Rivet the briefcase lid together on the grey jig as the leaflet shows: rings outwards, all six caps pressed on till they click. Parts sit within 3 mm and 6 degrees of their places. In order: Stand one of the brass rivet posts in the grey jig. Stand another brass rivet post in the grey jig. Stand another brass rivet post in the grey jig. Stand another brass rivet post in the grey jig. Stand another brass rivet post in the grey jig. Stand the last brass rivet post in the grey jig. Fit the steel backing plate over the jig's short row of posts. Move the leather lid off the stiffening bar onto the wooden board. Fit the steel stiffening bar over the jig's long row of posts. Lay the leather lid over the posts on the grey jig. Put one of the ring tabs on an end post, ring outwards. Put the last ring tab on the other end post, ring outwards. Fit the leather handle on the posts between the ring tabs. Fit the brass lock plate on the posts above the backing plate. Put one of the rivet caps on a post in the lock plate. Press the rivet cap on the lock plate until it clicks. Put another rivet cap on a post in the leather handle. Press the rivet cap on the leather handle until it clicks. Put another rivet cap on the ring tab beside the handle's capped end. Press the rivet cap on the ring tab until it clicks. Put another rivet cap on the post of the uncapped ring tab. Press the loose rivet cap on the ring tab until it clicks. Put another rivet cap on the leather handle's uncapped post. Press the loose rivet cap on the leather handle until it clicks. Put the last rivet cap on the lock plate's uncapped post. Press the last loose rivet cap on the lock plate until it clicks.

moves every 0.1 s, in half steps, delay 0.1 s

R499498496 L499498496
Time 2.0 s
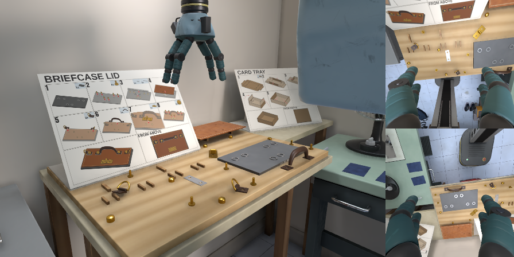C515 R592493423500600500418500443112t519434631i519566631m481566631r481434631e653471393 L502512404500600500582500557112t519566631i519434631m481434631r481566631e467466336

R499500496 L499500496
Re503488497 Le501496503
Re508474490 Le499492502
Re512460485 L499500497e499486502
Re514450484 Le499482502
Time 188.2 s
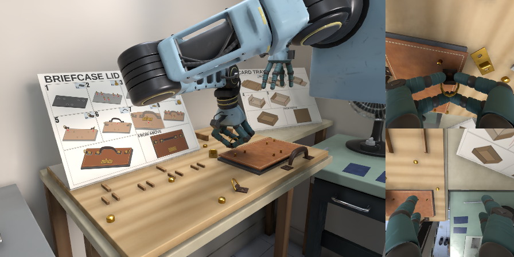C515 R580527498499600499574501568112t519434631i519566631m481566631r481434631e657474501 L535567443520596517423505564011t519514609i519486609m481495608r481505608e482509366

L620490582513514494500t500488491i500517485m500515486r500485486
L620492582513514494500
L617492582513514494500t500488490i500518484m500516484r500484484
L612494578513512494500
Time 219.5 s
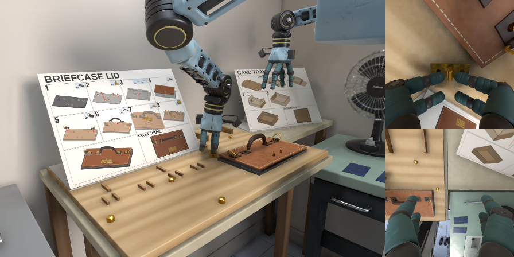C515 R580527498499600499574502567112t519434631i519566631m481566631r481434631e655454503 L511576448485599500495500400012t519514609i519486609m481485609r481515609e489483388

Lt500495500i500505500m500504500r500495500
L501500497t500495500i500505500m500504500r500495500
Lt500501500i500499500m500504500r500495500
Li500499500m500504501r500495501
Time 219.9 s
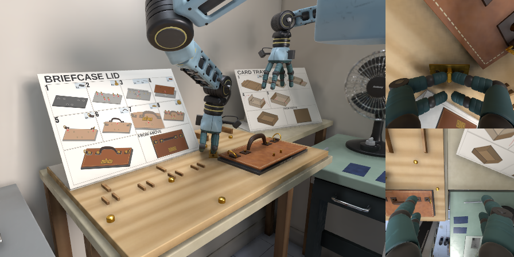C515 R580527498499600499574502567112t519434631i519566631m481566631r481434631e655454503 L511576448485599501495500400004t519509610i519489610m481489609r481509609e490484388

Lm500504500r500495500
Lm500505500
Lt500498499i500503498m500501498r500499498
L501498497t500496498i500507496m500504496r500496496
L501494497t500494496i500510493m500507493r500492493
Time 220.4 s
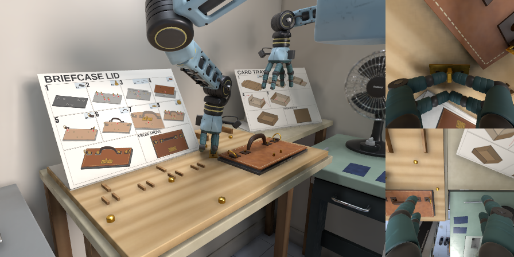C515 R580527498499600499574502567112t519434631i519566631m481566631r481434631e655454503 L511576448485599500495500400006t519511609i519489609m481493609r481506609e490484388

L501486497m500508493r500492493
L501470497t500494496r500492494
L501454497m500508495
L505432497501506502500
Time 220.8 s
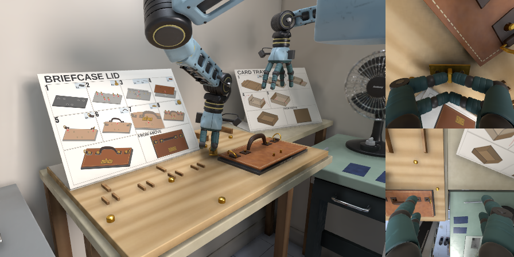C515 R580527498499600499574502567112t519434631i519566631m481566631r481434631e655454503 L511572448485599501495500400003t519509608i519490608m481494607r481504608e488482387

L512420496501516502500
L536424492501528502500
L564438487501536502500
L587458481502540503500
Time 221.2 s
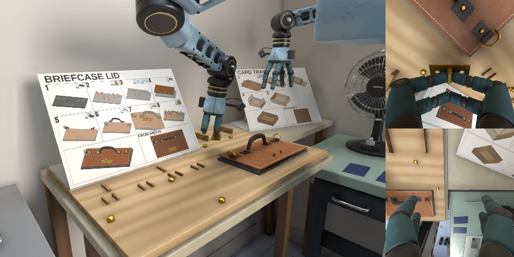C515 R580527498499600499574502567112t519434631i519566631m481566631r481434631e655454503 L514561448485599503484501401003t519509608i519490608m481494608r481505608e486477386

L598474480502542503500
L603484480502544503500
L604488479501544504500
L606488477501544504500
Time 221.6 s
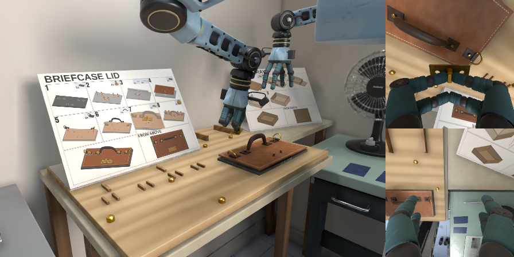C515 R580527498499600499574502567112t519434631i519566631m481566631r481434631e655454503 L531556445484598509460502409003t519509608i519490608m481494608r481505608e487475390

L606488477501542504500
L604490479502542503500e540514548
L600498479502542503500e545518547
L582526482501536502500
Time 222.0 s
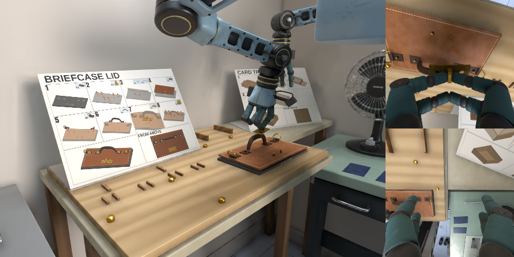C515 R580527498499600499574501567112t519434631i519566631m481566631r481434631e655454503 L551554441484598515435501424003t519509608i519490608m481494608r481505608e495477401

L560554485499528503500
L535566490500518500500
L518560495500508500500
L507542495
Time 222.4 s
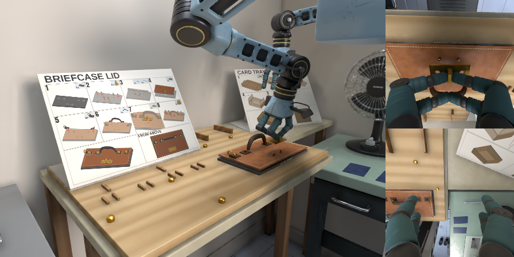C515 R580527498499600499574502567112t519434631i519566631m481566631r481434631e655454503 L559563440484597516426499433003t519509608i519490608m481494608r481505608e501481405

L504526495
L501512497
hold
L501500497
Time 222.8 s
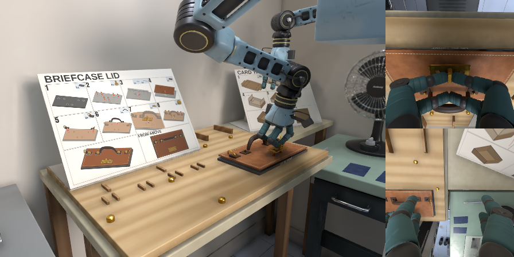C515 R580527498499600499574502567112t519434631i519566631m481566631r481434631e655454503 L560568440485597516426499433003t519509608i519490608m481494608r481505608e503484405

L501500497
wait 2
L499500496
hold
L499504496
L501506497
L501508497
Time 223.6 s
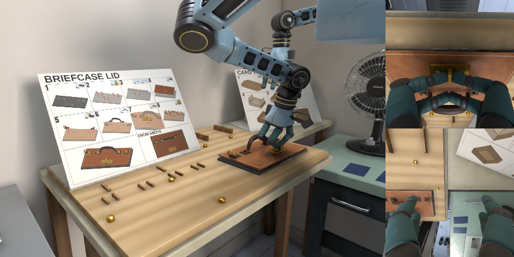C515 R580527498499600499574502567112t519434631i519566631m481566631r481434631e655454503 L560568439485597516426500433003t519509608i519490608m481494608r481505608e503485405

L501506497
L501506497
L501506497
L501506497
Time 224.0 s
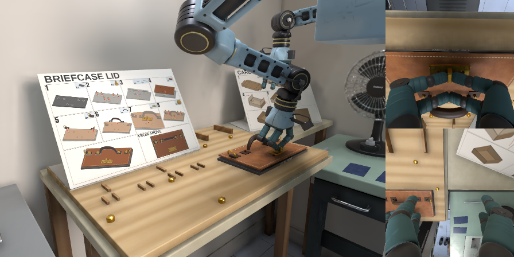C515 R580527498499600499574502567112t519434631i519566631m481566631r481434631e655454503 L560570439485597516426500433003t519509608i519490608m481494608r481505608e503485405

L499506496
L499506498
L499506498
L501504497
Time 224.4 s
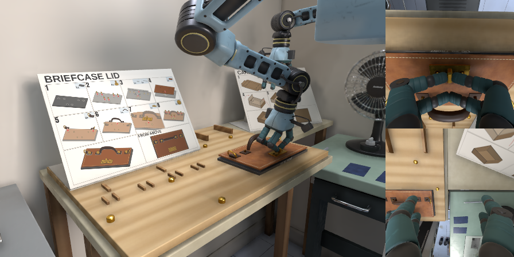C515 R580527498499600499574502567112t519434631i519566631m481566631r481434631e655454503 L560571439485597516426500433003t519509608i519490608m481494608r481505608e504486405

hold
L501500497
hold
hold
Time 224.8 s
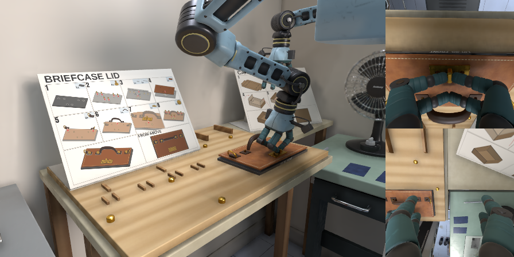C515 R580527498499600499574502567112t519434631i519566631m481566631r481434631e655454503 L560572439485597516426500433003t519509608i519490608m481494608r481505608e504486405

Lt500497498i500504497m500504497r500496497
L501496497t500499500i500499500m500499500r500499500
Lt500502500i500498500m500498500r500502500
Lt500505500i500496500m500496500r500504500
L499496498t500509500i500492500m500491500r500512500
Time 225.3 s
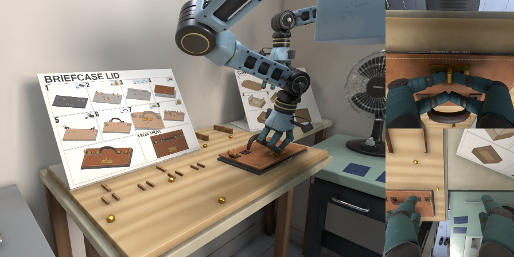C515 R580527498499600499574502567112t519434631i519566631m481566631r481434631e655454503 L560571439485597516426500433008t519511608i519488609m481491608r481507608e504486405

L499494498t500509500i500492500
L499492498t500504500i500496500
L499490496t500501500m500496500
L498484494502492499500m500498500
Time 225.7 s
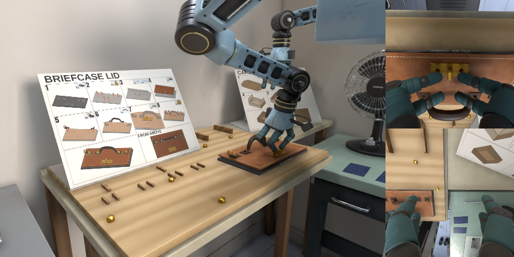C515 R580527498499600499574502567112t519434631i519566631m481566631r481434631e655454503 L560570439485597516426500433021t519519609i519481609m481484608r481516609e504486405

L495480489501482497500r500501500
L478482469501468494500m500499500e471504469
L460488445502458492500e455508446
L437498417502452492500e436506418
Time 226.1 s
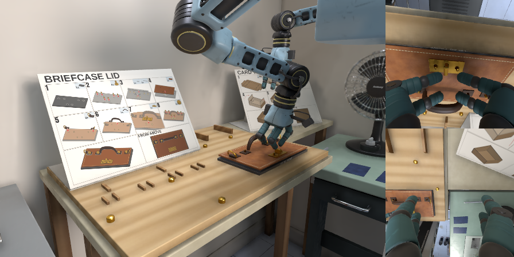C515 R580527498499600499574502567112t519434631i519566631m481566631r481434631e655454503 L557567435485598515437502422021t519518609i519482609m481482608r481518609e499486400

L423504395502450492500
L413510382502450492500
L411510379500450490500
L411510379498450490500
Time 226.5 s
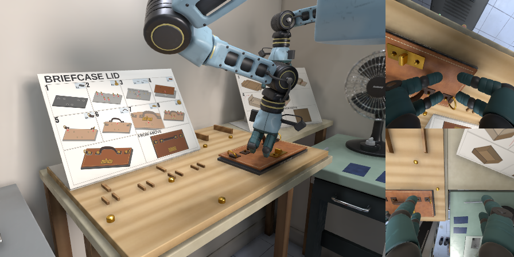C515 R580527498499600499574502567112t519434631i519566631m481566631r481434631e655454503 L545568419487598512460506409021t519518609i519482609m481482608r481518609e489485386

L411510379498450490500m500500501
L412510381496450491500e475462327
L414510380496450491500e500464303
L412510381496450491500e522456307
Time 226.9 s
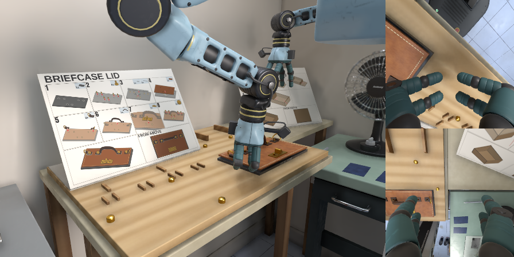C515 R580527498499600499574502567112t519434631i519566631m481566631r481434631e655454503 L527570396491599507493506400021t519518609i519482609m481482609r481518609e481478350

L413512382496450491500e538448327
L424510397495450489500e541446367
L437510417495452489500
L458512446494458492500
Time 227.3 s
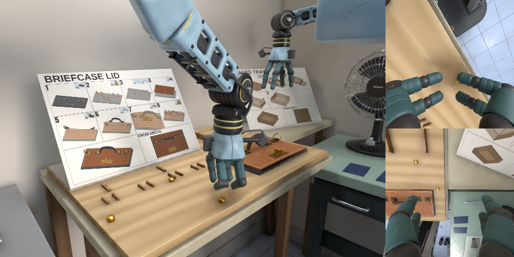C515 R580527498499600499574501567112t519434631i519566631m481566631r481434631e655454503 L515572379496600503519504402021t519518609i519482609m481482609r481518609e486471328

L477514470495468493500
L491512487497480495500
hold
hold
